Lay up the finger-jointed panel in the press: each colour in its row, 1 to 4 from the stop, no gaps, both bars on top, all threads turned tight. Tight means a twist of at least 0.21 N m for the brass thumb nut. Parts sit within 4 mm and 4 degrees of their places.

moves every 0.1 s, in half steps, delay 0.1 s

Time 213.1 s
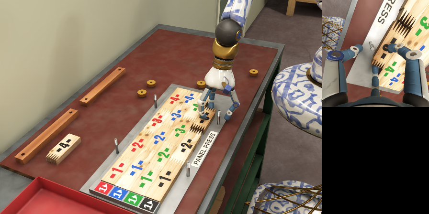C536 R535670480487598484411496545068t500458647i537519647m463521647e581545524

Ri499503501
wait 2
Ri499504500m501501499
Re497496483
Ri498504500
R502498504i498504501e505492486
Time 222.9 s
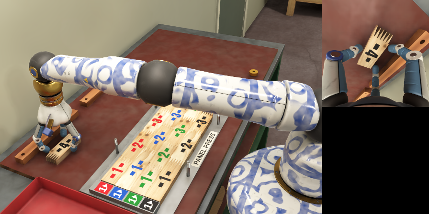C536 R423671450497600502411496546068t500458647i536521646m464521647e495599409

hold
hold
Rt500505500i496497500m504497500
hold
Rt500505500i496497500m504497500
Rt500505500i496497500m504497500
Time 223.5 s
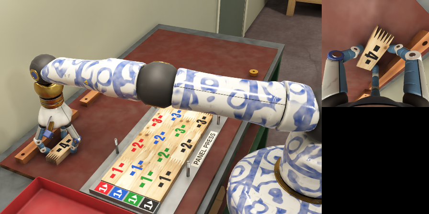C536 R423672450497600502411496546062t500461647i533519647m466520647e495599408

Rt500501500i499500500m501499500
Rt500504499i495497499m505497499
Rt500506498i493496498m507496498
hold
R500484500t500507498i495496498m507495498
R500456500i496496499
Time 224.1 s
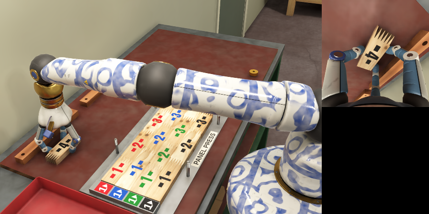C536 R423672450497600502411496546055t500464646i529518646m470519646e495599408

R501430498502498501500m505494499
R501418498500498503500
R501432498500500503500
R502464501
R500490500t500506499i497495499m504494498
